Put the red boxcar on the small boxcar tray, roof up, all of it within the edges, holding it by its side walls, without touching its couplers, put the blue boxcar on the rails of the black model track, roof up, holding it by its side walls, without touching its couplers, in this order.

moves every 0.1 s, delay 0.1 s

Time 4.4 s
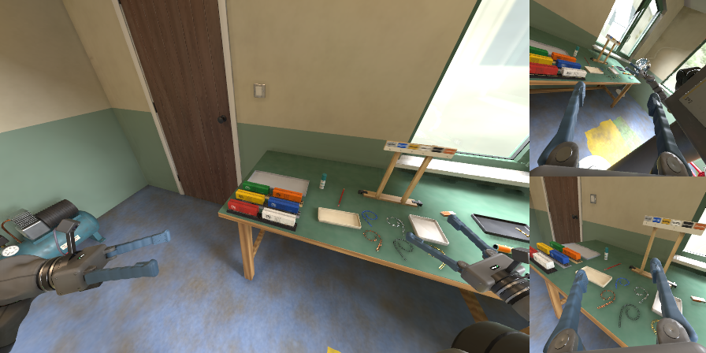C534 R630605341480507598593469521124e610615202 L445591314594507532532459415124e386625219

hold
R496501502
R489501505
R477503510499499499500
R464505515497498499500
R452507520495496498500
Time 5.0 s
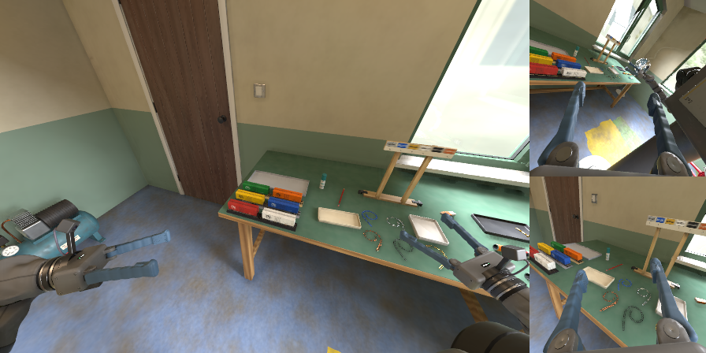C534 R625605344480508598592469522124e610615203 L445591314594507532532459415124e386625219

R443508524492493497500
R437509526490491496500e538480524
R435509527489490495500e535489536
R435509527488490495500e527501546
R436509527488490494500
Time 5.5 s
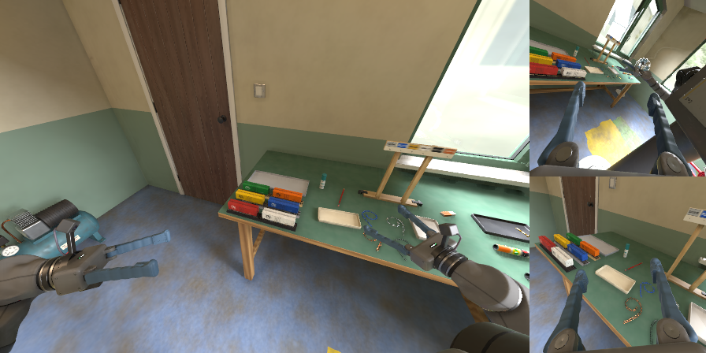C534 R597610358470521593587468536124e620609213 L442591317594507533533459415124e384626222

R437510526487490494500
R437510526487490494500
R437509526487490494500
R437509526487490494494
R437509526487490494500
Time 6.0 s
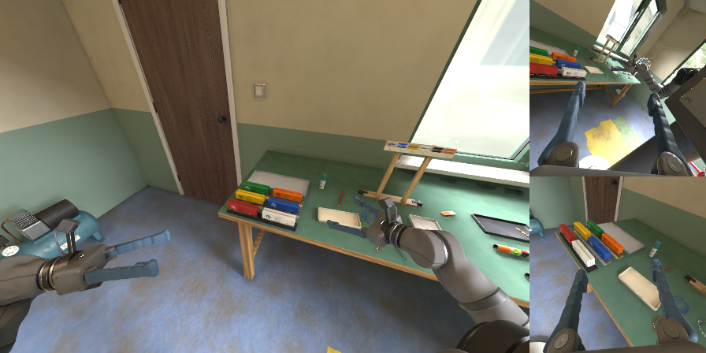C534 R571613367459540582578469554124e631611237 L445591314594507532532459415124e386625219

R437509526488489495484
R439509525488490495500e505472588
R444508523489490495500e498470582
R447508522489491495487
R446509523489491495500
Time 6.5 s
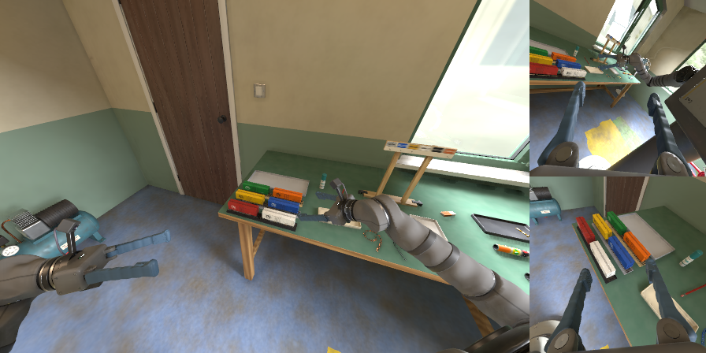C534 R545617378452557567567474570103e634603275 L445591314594507532532459415124e386625219

R442509524488490495488
R438508525488489495500
R436507525488489495489
R435507525488489495500
R435507525488489495492
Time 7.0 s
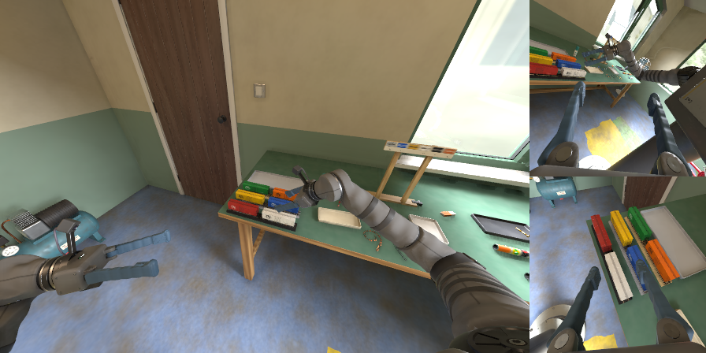C534 R520621389449571548554483582072e617602304 L445591314594507532532459415124e386625219

R436508525488489495500
R436509525488490495500e428486546
R437511525489491495500e426484540
R439513524490492496500e426482532
R445516522493494497500e433484523
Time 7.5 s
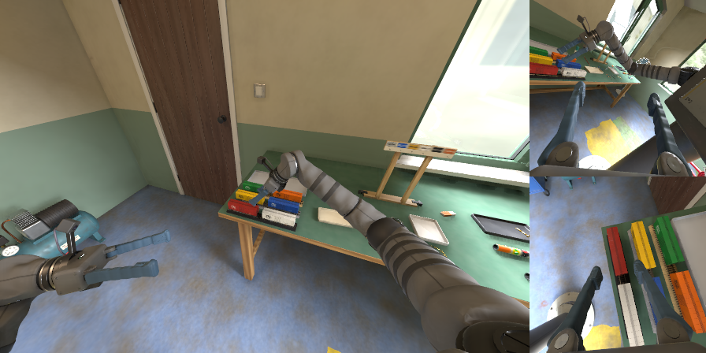C534 R492626400449582526540496592064e587597327 L445591314594507532532459415124e386625219

R454518519496496498497e443489514
R467517513
R479513509
R490508504501500500500
R496504502501500500497
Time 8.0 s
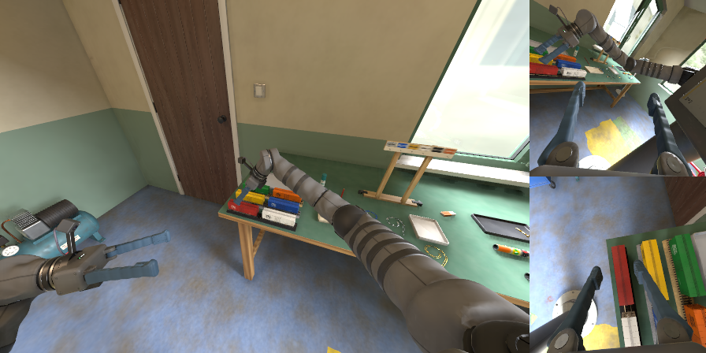C534 R476632407450585518535501594061e564592334 L445591314594507532532459415124e386625219

hold
hold
hold
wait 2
R501507502
R502515503
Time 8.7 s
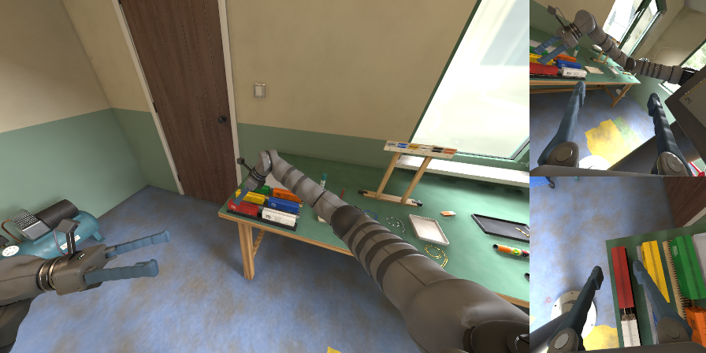C534 R476633407450585519535500594061e563592334 L445591314594507532532459415124e386625219

R503526503499500500500
R502533502
R502534501
R501530501
R500522501
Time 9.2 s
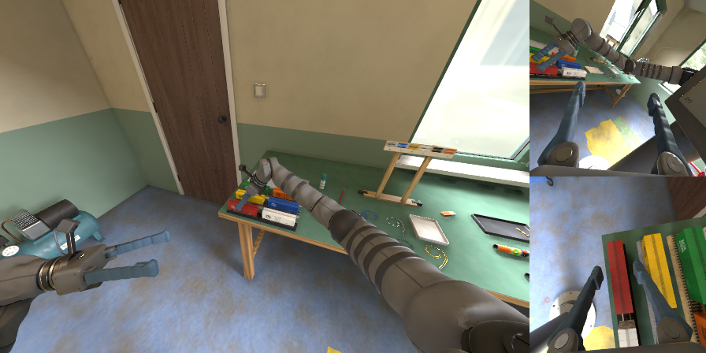C534 R476643408450585518535501594061e562596332 L445591314594507532532459415124e386625219

R500517500
R500510500
hold
hold
hold
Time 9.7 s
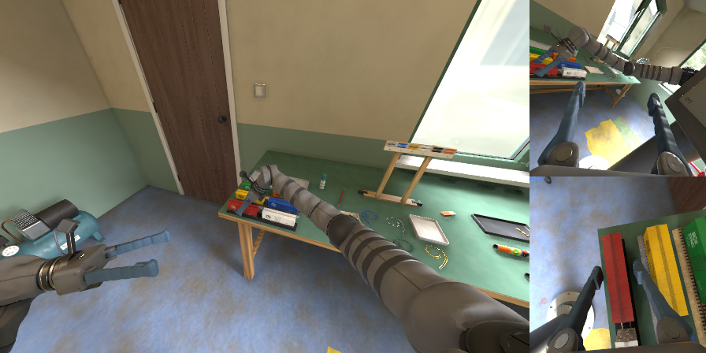C534 R477650408450585518535501594061e561598331 L445591314594507532532459415124e386625219

R500500500500500500467
hold
hold
hold
hold
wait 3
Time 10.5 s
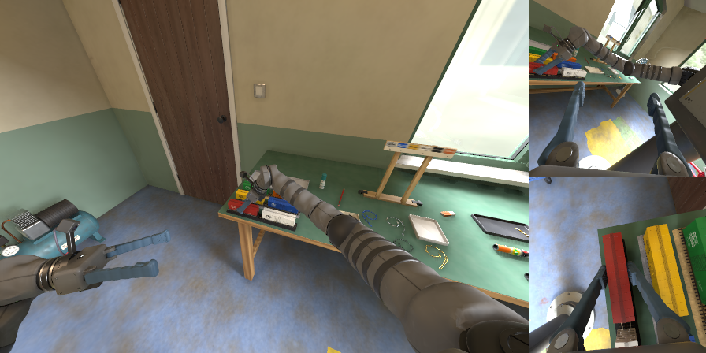C534 R474651411450585518534501594034e558599334 L442591317594507533533459415124e384626222

hold
hold
R500493500
R500484500
R500469500
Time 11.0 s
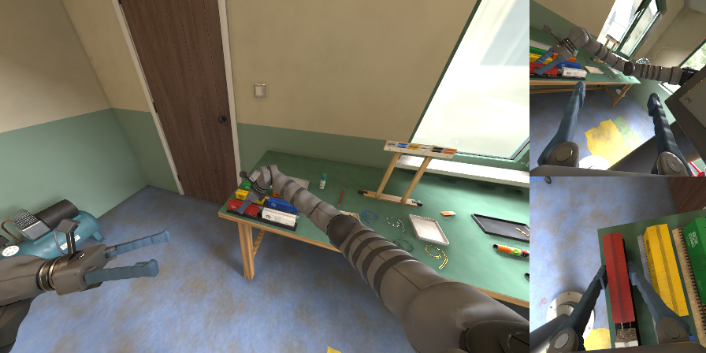C534 R477650408450585518535501594034e561598331 L445591314594507532532459415124e386625219

R502458499e507486507
R514453499
R529456498
R547470496500499500500
R559486494
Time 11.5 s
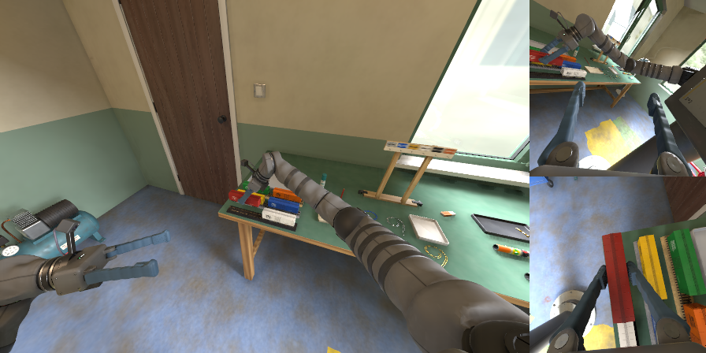C534 R481633408450585519535500594034e567593333 L445591314594507532532459415124e386625219

R566497493499498500500
R568500493499498500500e552503485
R568500493500497500500
R568500493
R568500493500498499500
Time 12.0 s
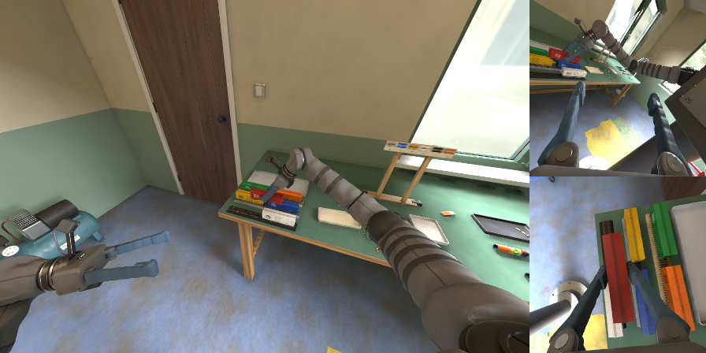C534 R507630405450585518533500594034e589593328 L445591314594507532532459415124e386625219

R568500494
R568500493499498499500
R568500493500498500500e539492478
R568499493500498500500e536492478
R567500493500498500500
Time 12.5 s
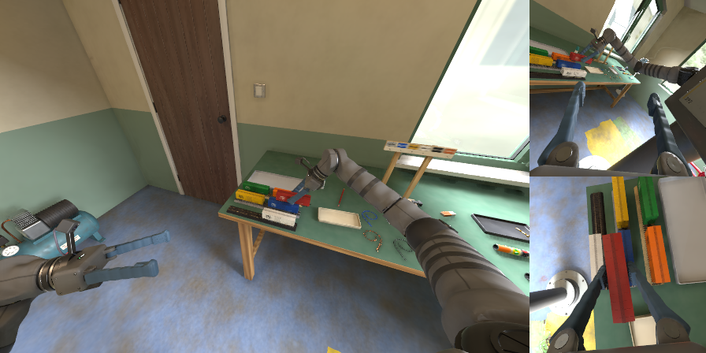C534 R537630402450585517530499595034e609590319 L445591314594507532532459415124e386625219

R568500494
R567500494500498499500
R568500494500498499500
R568500494
R567503493500498500500
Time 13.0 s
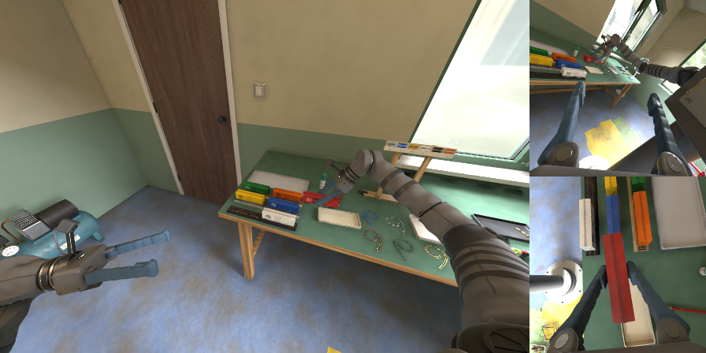C534 R566630399449585515528499596034e623585309 L445591314594507532532459415124e386625219

R564507494
R550519495500499499500
R534530497
R517531498
R507525499
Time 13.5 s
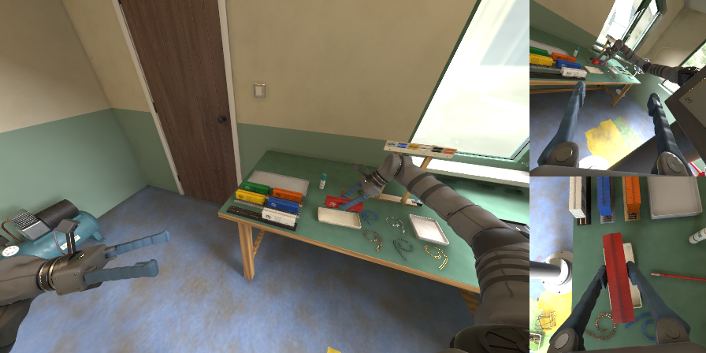C534 R588636400449585514525499597034e627582307 L442591317594507533533459415124e384626222

R502514500
hold
hold
hold
hold
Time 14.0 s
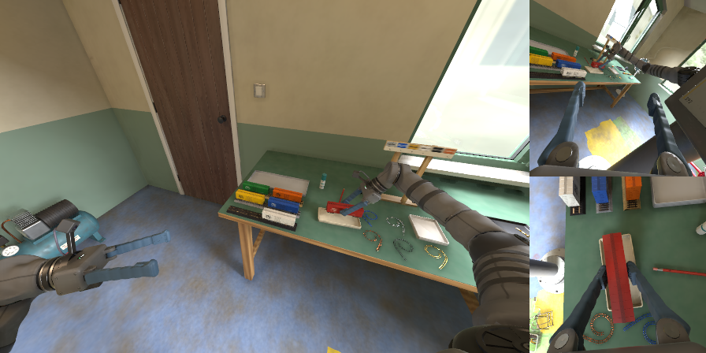C534 R592642396450585515526499597034e629583303 L445591314594507532532459415124e386625219

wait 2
R495504502500500501500
R490509504500500502500
R490517504
R495521503e491514502
R498520501501500501500
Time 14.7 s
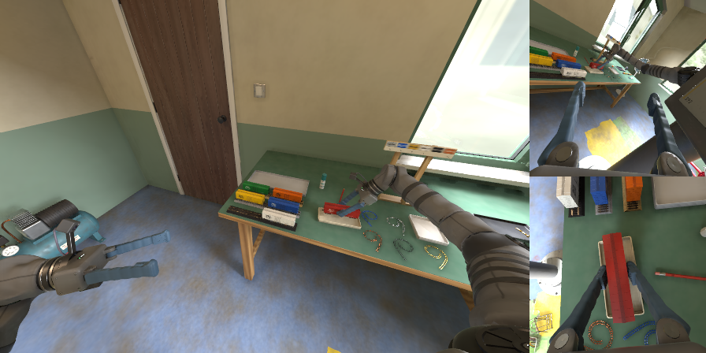C534 R590646397448584514526499597034e628585304 L445591314594507532532459415124e386625219

R500515501
R500509500
R500504500500500500516
hold
hold
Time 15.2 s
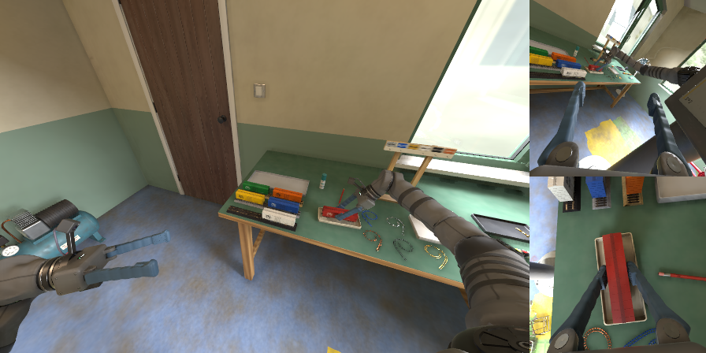C534 R587652401448584515525499597034e623589308 L442591317594507533533459415124e384626222

hold
hold
hold
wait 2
R500492500
R500483500
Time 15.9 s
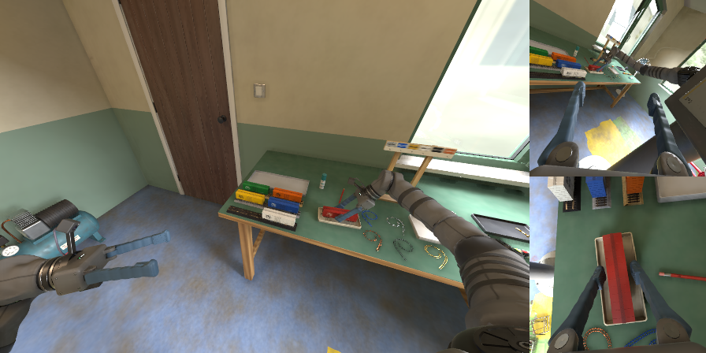C534 R590651397448584515526499597050e626589305 L445591314594507532532459415124e386625219

R499469500
R496459501
R483456503500501500500
R468459507499502500512
R452474510499502499500
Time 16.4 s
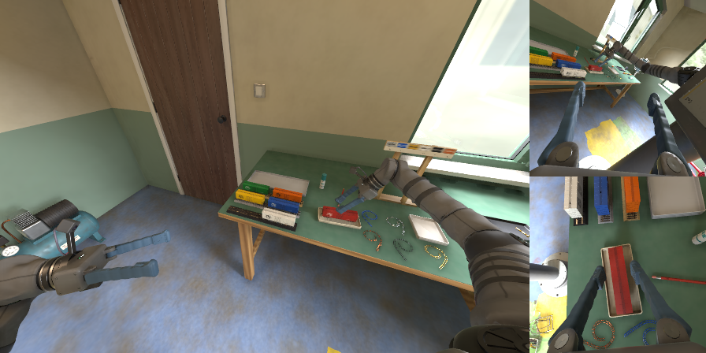C534 R584637401448584515526499597050e626584308 L442591317594507533533459415124e384626222

R443486512499502499500
R437495513499503499500
R436498513
R435498514500503500500e467513523
R436499514500503500500e464513523
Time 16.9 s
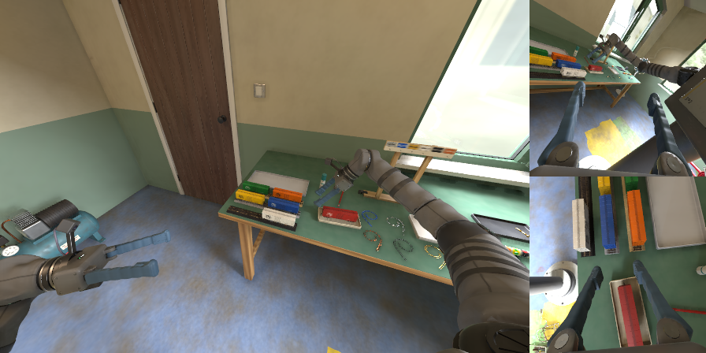C534 R561631404450585516530500595062e620585313 L445591314594507532532459415124e386625219

R436499514500503499500
R437499514500503499500
R441501512
R449503510500502500500
R462506507
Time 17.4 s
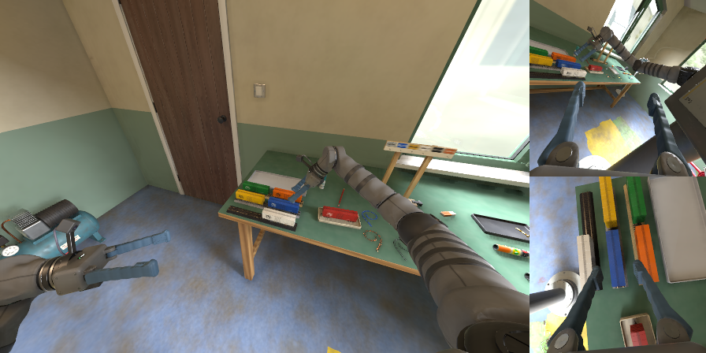C534 R535631409451586517534500594062e604589323 L445591314594507532532459415124e386625219

R476508505500501500500
R488506503
hold
hold
hold
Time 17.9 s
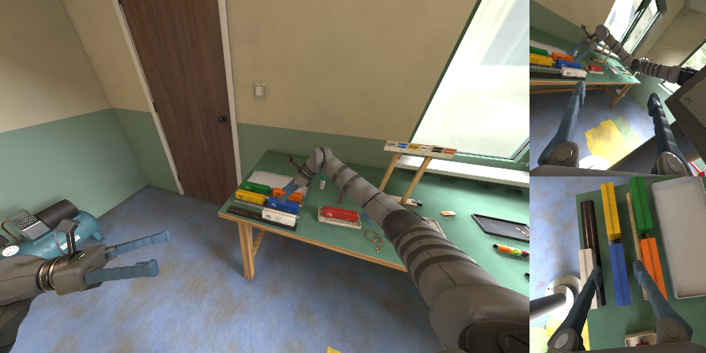C534 R526634411452586518535500594062e596590327 L445591314594507532532459415124e386625219

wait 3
R499507500
R498515501
R497526501
R498533501
R499533500
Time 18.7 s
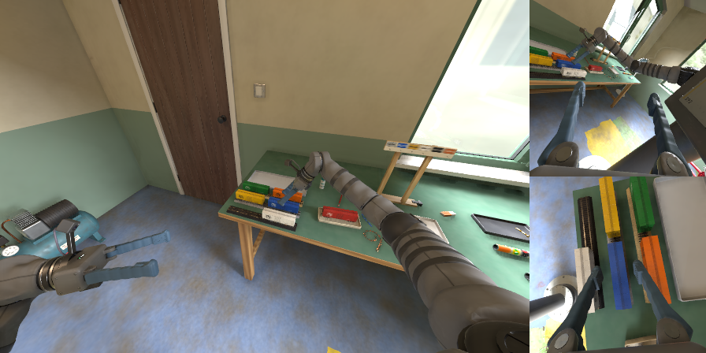C534 R526639412452586517534500594062e595592326 L445591314594507532532459415124e386625219

R500529500e493515495
R500522500
R499517500
R500510500
hold
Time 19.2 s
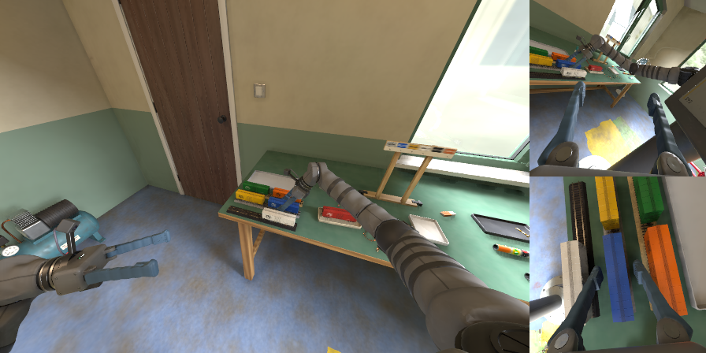C534 R525650412451586517534500594062e592597325 L445591314594507532532459415124e386625219

hold
R500500500
R500500500500500499466
hold
hold
hold
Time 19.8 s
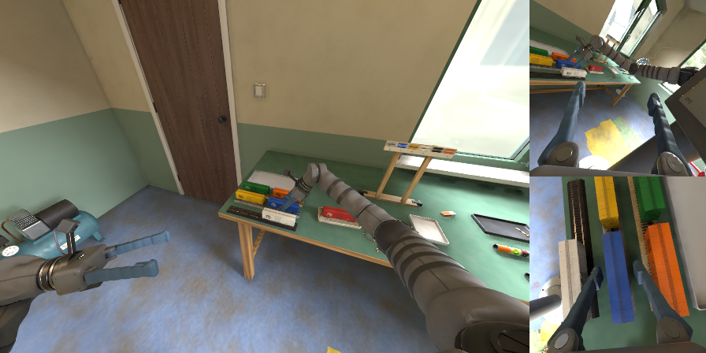C534 R525651412452586518535500594062e592598325 L445591314594507532532459415124e386625219

hold
hold
hold
hold
hold
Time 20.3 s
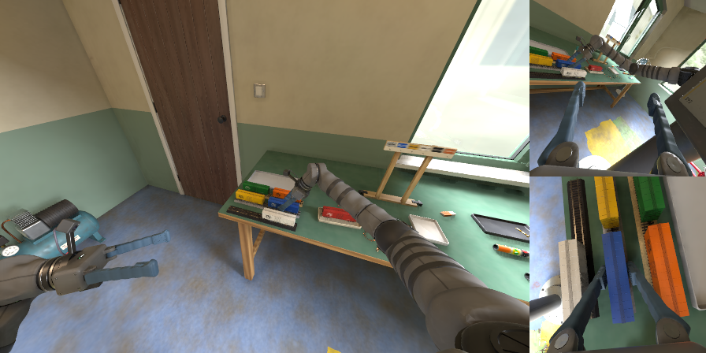C534 R525651412452586518535500594034e592598325 L445591314594507532532459415124e386625219

hold
hold
hold
hold
R500492500
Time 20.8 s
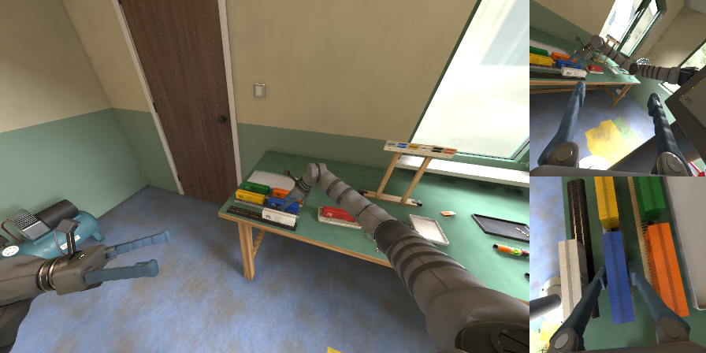C534 R525651412452586518535500594034e592598325 L445591314594507532532459415124e386625219

R500483500
R500468500
R497457500
R484453499
R468457497
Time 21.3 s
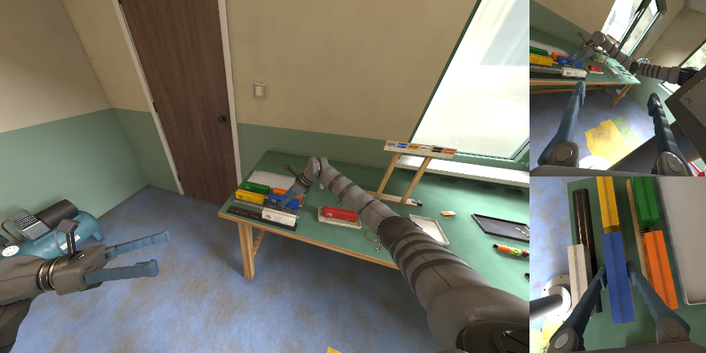C534 R525642412452586518535500594034e594594326 L445591314594507532532459415124e386625219

R451472495
R440486494e464500513
R434496494
R433499494
R433499494
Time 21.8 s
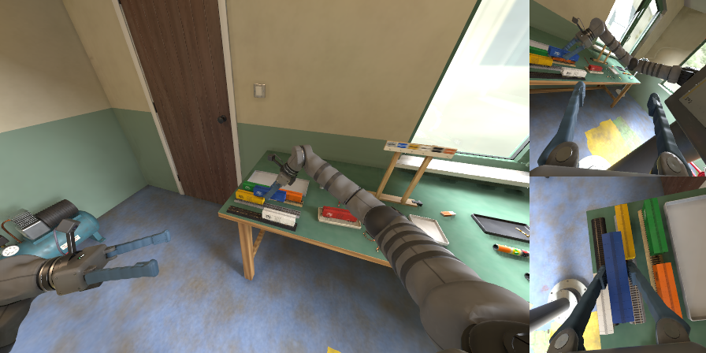C534 R505631410452586517534500594034e583590331 L445591314594507532532459415124e386625219

R434503494
R444517495
R457532496
R476541498e475519492
R489541499
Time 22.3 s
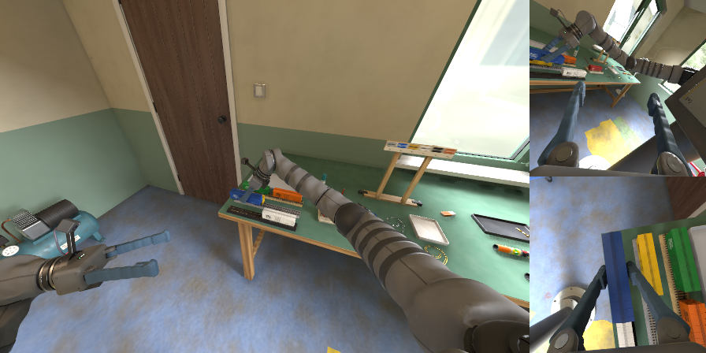C534 R479636408453586517534500594034e564591334 L445591314594507532532459415124e386625219

R498533500
R500524499
hold
R501506500
R501501500
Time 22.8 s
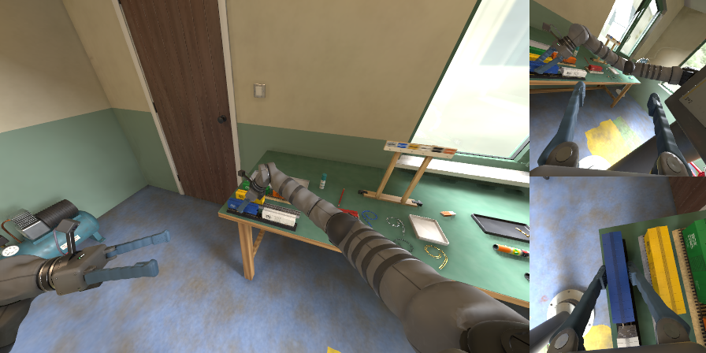C534 R476649407452586518534500594034e560597331 L445591314594507532532459415124e386625219

hold
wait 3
R500501500
R500503500
R499505500
R500505500
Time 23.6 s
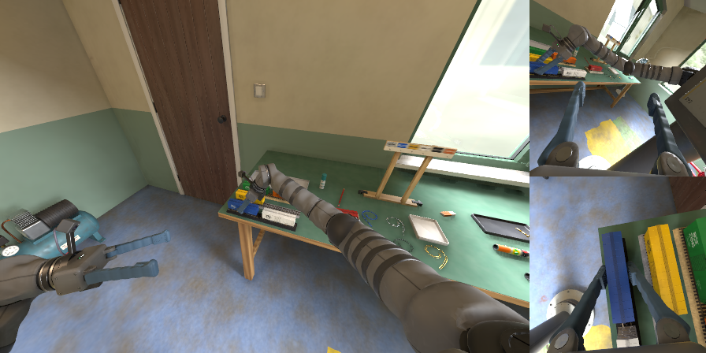C534 R477650407452586518534500594034e560598331 L445591314594507532532459415124e386625219

hold
hold
R501502502
hold
hold
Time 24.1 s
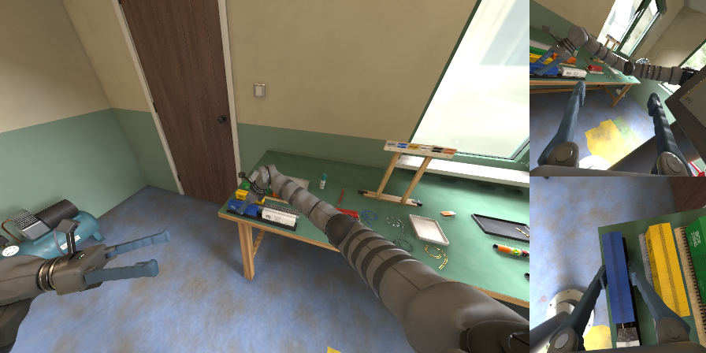C534 R473651410452586517534500594034e557599334 L442591317594507533533459415124e384626222

hold
R501501501
R500501500500501499520
hold
hold
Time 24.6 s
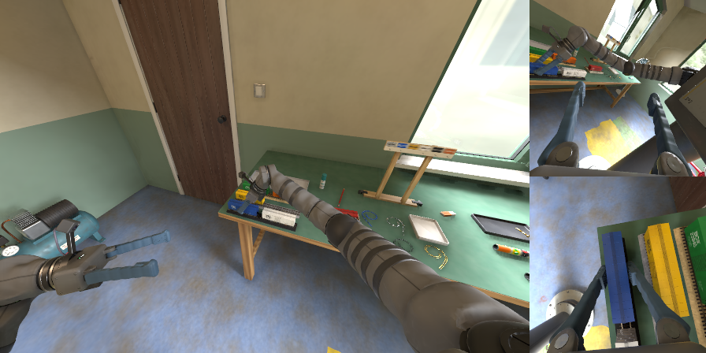C534 R474651411452586517534500594034e557599334 L442591317594507533533459415124e384626222

hold
hold
R499499500
hold
hold
R500492500
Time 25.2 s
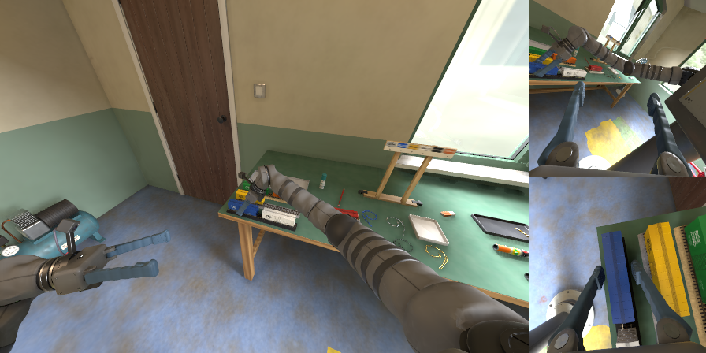C534 R476651408453586518535500594054e560598331 L445591314594507532532459415124e386625219

R500483500
R500470500
R501460498500500500519
R504451492
R508448485499499500537e520485506
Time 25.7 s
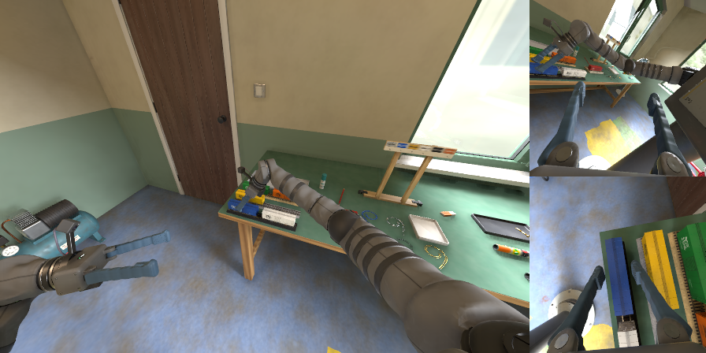C534 R477642408453586518535500594054e562595333 L445591314594507532532459415124e386625219

R512453478
R513461475499499500540
R512472477499500500520
R509482482
R505491489
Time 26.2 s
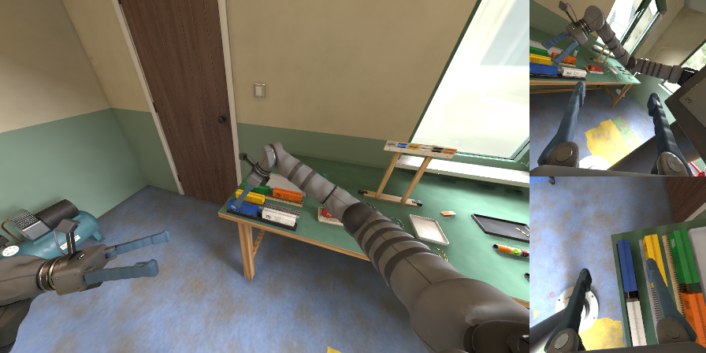C534 R478624402452586518535500594110e569591337 L442591317594507533533459415124e384626222

R502496495
hold
hold
hold
hold
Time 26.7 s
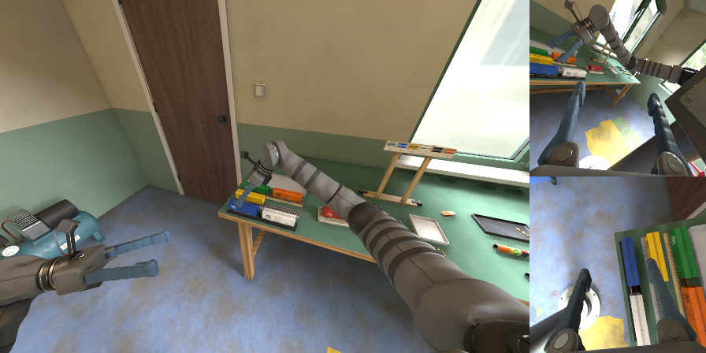C534 R482621397453586517535500594110e574589334 L445591314594507532532459415124e386625219

hold
hold
hold
hold
hold
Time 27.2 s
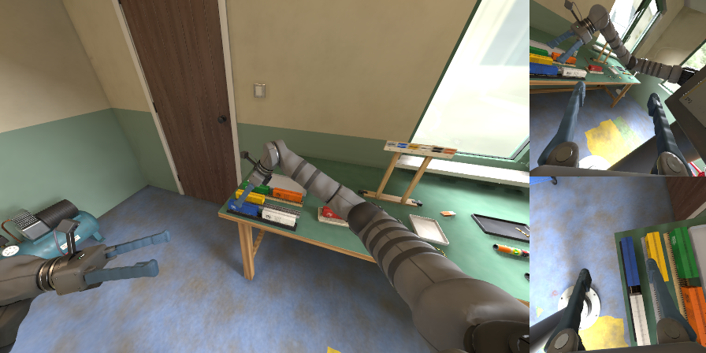C534 R482621397452586517535501594110e574589334 L445591314594507532532459415124e386625219

done
